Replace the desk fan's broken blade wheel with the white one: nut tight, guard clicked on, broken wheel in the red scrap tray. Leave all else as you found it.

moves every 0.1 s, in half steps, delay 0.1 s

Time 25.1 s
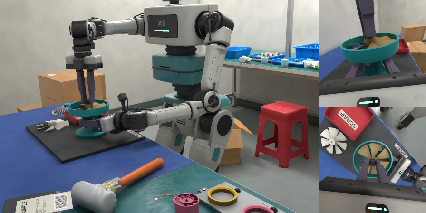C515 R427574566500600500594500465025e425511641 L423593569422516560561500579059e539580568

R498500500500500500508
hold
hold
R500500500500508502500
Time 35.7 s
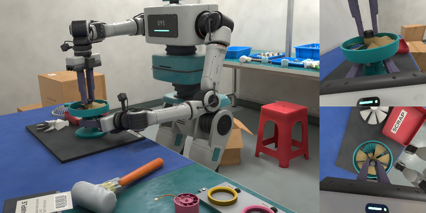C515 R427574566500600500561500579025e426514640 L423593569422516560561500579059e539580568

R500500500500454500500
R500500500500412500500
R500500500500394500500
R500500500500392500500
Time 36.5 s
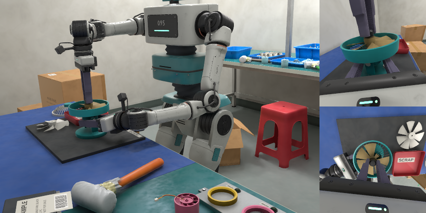C515 R427574566500600500460500591025e425513640 L423593569422516560561500579059e539580568

R498500500502390500500
R498500500500392500500
R498500500500392500500
R498500500500390500500
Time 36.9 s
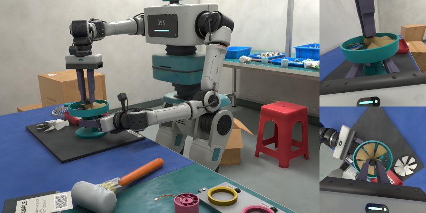C515 R427574566500600500405500531025e425512640 L423593569422516560561500579059e539580568

R500500500500390500500
R498500500500392500500
R498500500502392500500
R498500500502390500500
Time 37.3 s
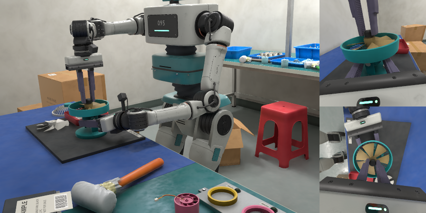C515 R427574566500600500419500442025e425511641 L423593569422516560561500579059e539580568

R498500500500390500500
R498500500500392500500
R498500500502392500500
R498500500502390500500
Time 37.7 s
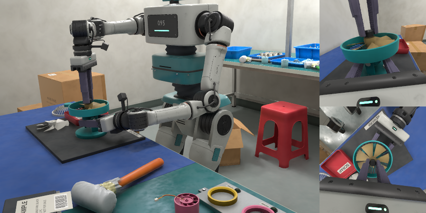C515 R427574566500600500488500401025e425511641 L423593569422516560561500579059e539580568

R498500500500390500500
R500500500500392500500
R500500500502392500500
R500500500502398500500
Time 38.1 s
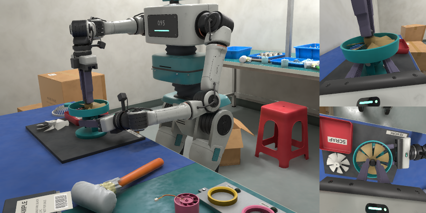C515 R427574566500600500566500425025e425510641 L423593569422516560561500579059e539580568

R498500500500436500500
hold
hold
hold
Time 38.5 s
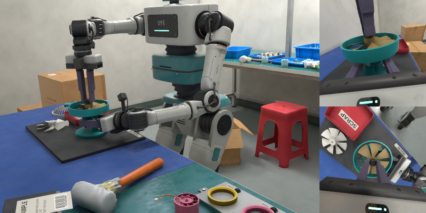C515 R427574566500600500594500465025e425510641 L423593569422516560561500579059e539580568

R500500500500500500510
R498500500500500500509
hold
hold
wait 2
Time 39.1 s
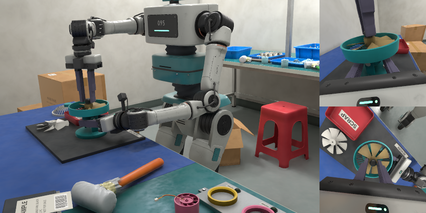C515 R427574566500600500593500465034e425510641 L423593569422516560561500579059e539580568

R502502500500524500500
R502502500500568500500
R500500500500600500500
R500500500500608500500e502508498 Le500500502
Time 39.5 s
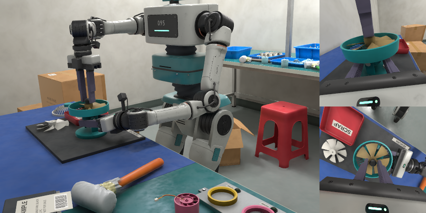C515 R427574566500600500576500435034e425510641 L423593569422516560561500579059e539580568

R500500498500608500500
R500502498500610500500
R500500500500610500500
R500500500500608500500
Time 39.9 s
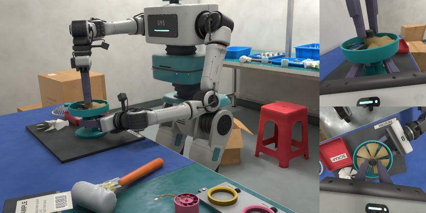C515 R427574566500600500503500400034e425511640 L423593569422516560561500579059e539580568

R500500500500608500500
R500500500500610500500
R500500500500610500500
R500500498500608500500
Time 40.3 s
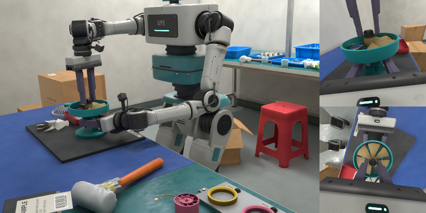C515 R427574566500600500435500424034e425512640 L423593569422516560561500579059e539580568

R500500498500608502500
R500500500500608502500
R500500500500608500500
R498500500500610500500
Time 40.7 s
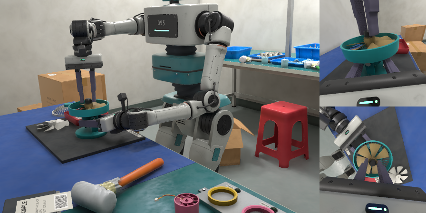C515 R427574566500600500400500507034e426512640 L423593569422516560561500579059e539580568

R500502500500610500500
R500502500500608500500
R500500500500608502500e502512500
R500500500500610502500
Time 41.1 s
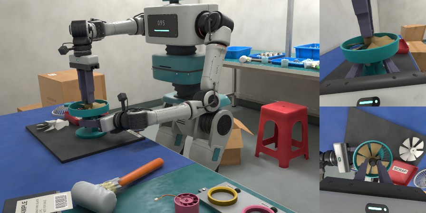C515 R427574566500600500438500578034e426512640 L423593569422516560561500579059e539580568

R500502500500610500500
R498500500500608500500
R500500500500608500500
R500500500500610500500
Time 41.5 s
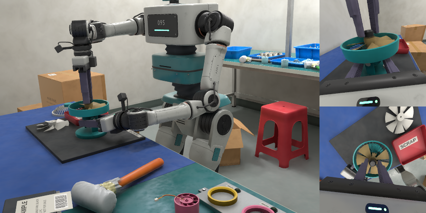C515 R427574566500600500516500599034e426514640 L423593569422516560561500579059e539580568

R500500500500584500500
R500502500500540500500
hold
hold
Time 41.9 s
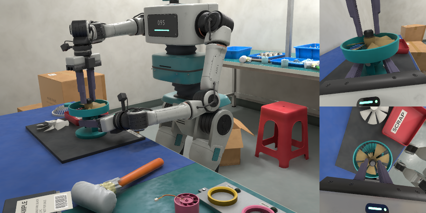C515 R427574566500600500561500579034e426515640 L423593569422516560561500579059e539580568

R500500500502498500467
hold
R500500498500500500500
hold
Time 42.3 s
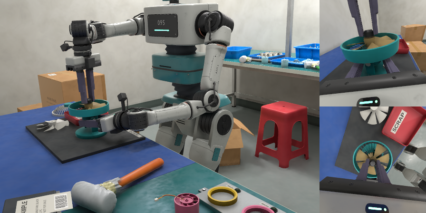C515 R427574566500600501561499579025e426514640 L423593569422516560561500579059e539580568

hold
hold
R500500500500474500500
R500500500500430500500
R500500500500402500500
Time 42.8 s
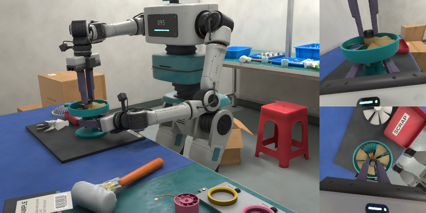C515 R427574566500600501548499588025e426514640 L423593569422516560561500579059e539580568

R500500500500394500500
R500500500500392498500
R500500500500390498500
R500500500500390498500
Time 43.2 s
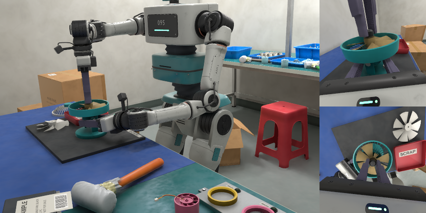C515 R427574566500600500469500595025e426513640 L423593569422516560561500579059e539580568

R500500500500390498500
R500500500500392498500
R500500500500392498500
R500500500500390498500
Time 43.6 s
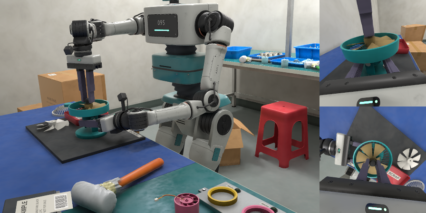C515 R427574566500600500409500541025e426512640 L423593569422516560561500579059e539580568

R500500500500390498500
R500500500500392498500
R498500500502392498500
R498500500502390498500
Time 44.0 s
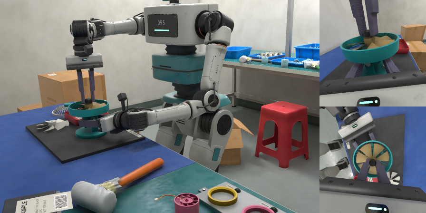C515 R427574566500600500408499460025e425512640 L423593569422516560561500579059e539580568

R500500500502390498500
R500500500502392498500
R500500500502392500500
R498500500502390500500
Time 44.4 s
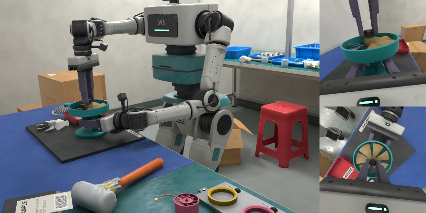C515 R427574566500600500468500405025e425511641 L423593569422516560561499579059e539580568

R498500500502390500500
R498500500502392500500
R498500500502392500500
R498500500502390500500
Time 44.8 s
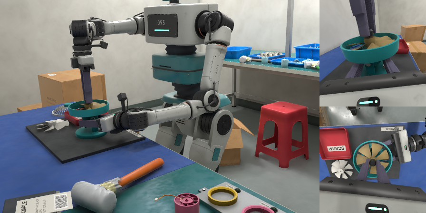C515 R427574566500600499549499413025e425511641 L423593569422516560561499579059e539580568

R498500500502390502500
R500500500502416502500
R498500500500460502500
hold
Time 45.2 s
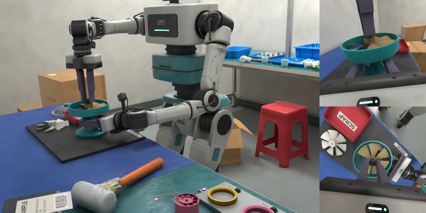C515 R427574566501600500592499461025e425510641 L423593569422516560561500579059e539580568

hold
R498500500500500502510
R498500500500500502508
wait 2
R500500500
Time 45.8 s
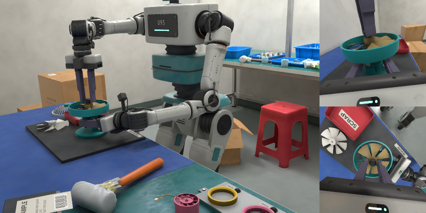C515 R427574566500600500594500465035e425510641 L423593569422516560561500579059e539580568

hold
R502500498502508500500
R500500498502546500500
R500500500500588500500
